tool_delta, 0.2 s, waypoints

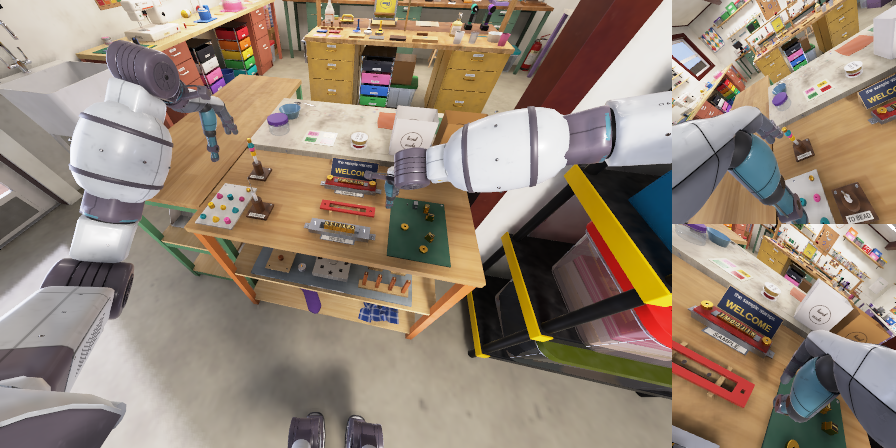R 186 558 547, 0 100 0, 24 0 97, 10, tips 21 37 153, 23 79 155, 9 54 92. L -341 379 617, 0 100 0, -6 0 -100, 119, tips 21 13 152, 30 -130 154, 6 -130 154. Base. Camera 1478, 0 79 62, 100 0 0

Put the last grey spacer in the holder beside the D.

R449531501501500498500t500500500i500499500m500500500 L500500500500500500500 B500500500
